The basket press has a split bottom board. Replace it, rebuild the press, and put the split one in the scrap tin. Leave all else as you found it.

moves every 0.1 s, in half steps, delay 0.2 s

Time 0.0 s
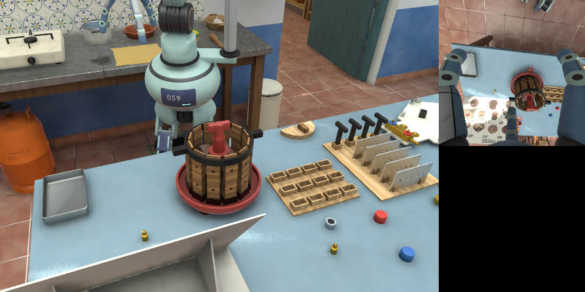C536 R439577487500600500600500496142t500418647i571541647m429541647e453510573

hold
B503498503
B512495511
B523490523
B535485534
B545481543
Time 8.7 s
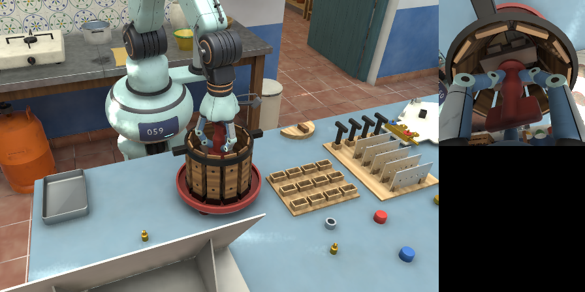C536 R498632433500600500469500405024t500481643i516511644m481508643e459520493

R501498498500398500500
R501498498500436500500
Ri469482476m536486474
hold
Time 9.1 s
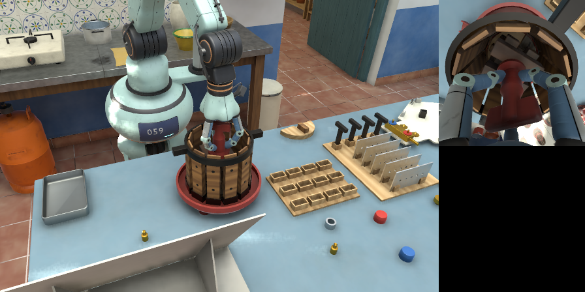C536 R498632433500600500538500407024t500481643i517510644m481508643e459520493

R501498498500500500500
hold
Rt500518491i475486483m528487482
Rt500506498i491495496m511496496
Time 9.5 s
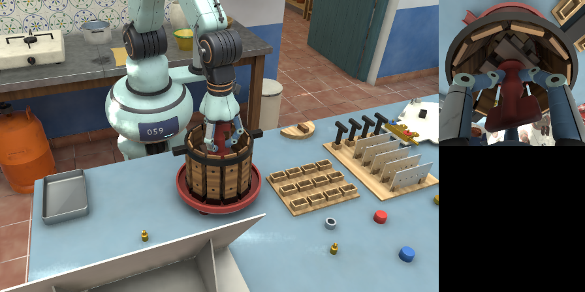C536 R498632433500600500554500416024t500481643i517510644m482508643e459520493

Rt500499500i501500500m499500500
Rt500497500i502502500m498502500
R502500500t500496500i504502500m496503500
Rt500482501i516510501m485511501
Rt500478502i517510502m484511502
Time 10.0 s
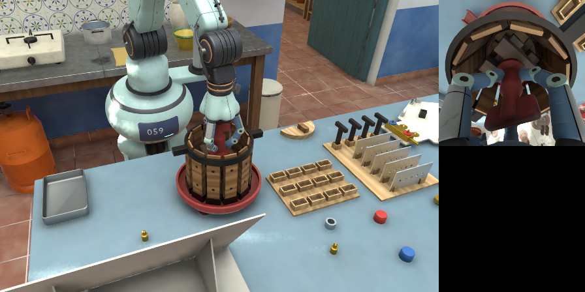C536 R498632433499600500554500416027t500478644i519510644m480508644e459520493

Rt500484502i513508502m488509502
Rt500494501
hold
R500496500i501501500
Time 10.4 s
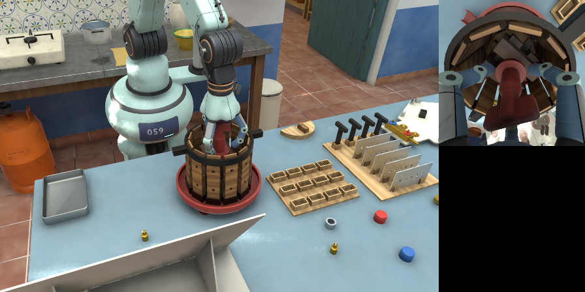C536 R498632433500600500554500416064t500458646i534519646m465519646e459520493

R500478500t500501501
R498454500
R496432501
R496422501
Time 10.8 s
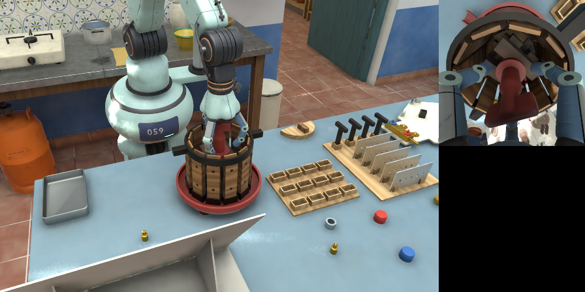C536 R498630433500600500554500416067t500458646i536521646m464520646e459519494

R498432500
R500448500
R500472500
hold
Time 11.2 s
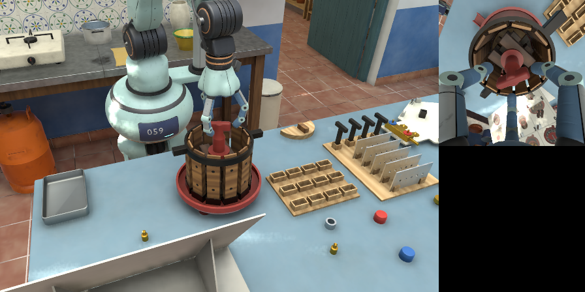C536 R497615433500600500554500416067t500458647i536521646m464520646e455516500

hold
hold
R518502491
R533506485
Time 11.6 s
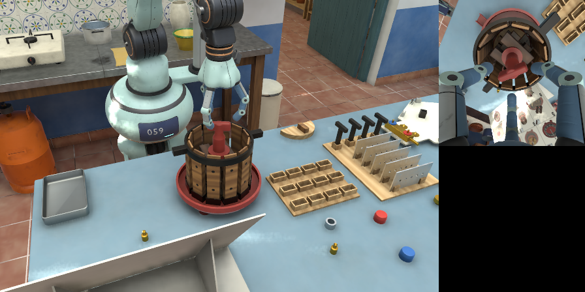C536 R497611433500600500554500416067t500458647i536521646m464520646e455515501

R526524487
R504536493
R482524488500500498500
R468508479
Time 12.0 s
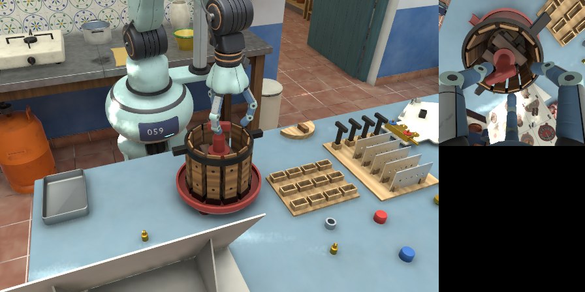C536 R502615430499600500554501416067t500458647i536521646m464520646e458517498

R473500466
R487500458
R507500455
R523500459
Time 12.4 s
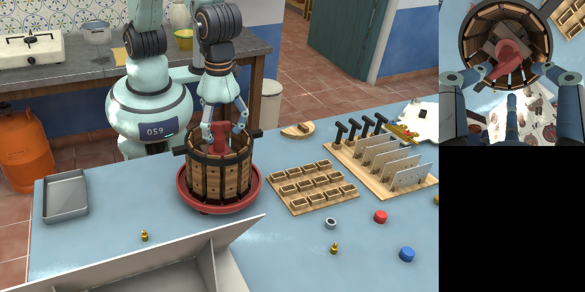C536 R497617425500600500554500416068t500457647i536521646m464520646e457519495

R536498472t500502499
R545500489t500503499
R545500507
R539498525t500503499
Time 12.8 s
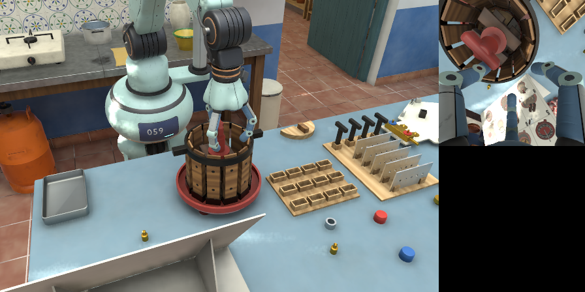C536 R502616418500600500554500416068t500456647i536521646m464520646e461523489

R525498539
R510500547
R491500546t500498501
R475500538t500497501
